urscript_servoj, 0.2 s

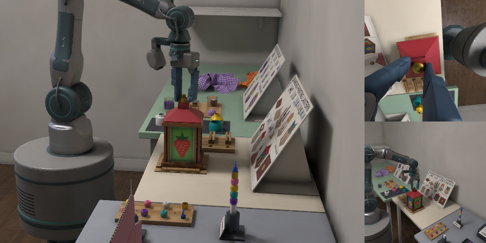R joints 63 0 113 0 67 -77, 211 -357 218, 0 0 -100, -23 97 0, 34. Torso joints 26. Base. Camera -904 -1454 637, 68 66 -30, 70 -71 1
servoj([1.1015, -0.0077, 1.9717, -0.0003, 1.1713, -1.3381])
rq_move(158)
set_torso([0.026])
set_base([0.000, 0.000, 0.0000])

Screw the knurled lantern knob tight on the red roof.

servoj([1.1164, -0.0046, 1.9695, -0.0072, 1.1715, -1.8653])
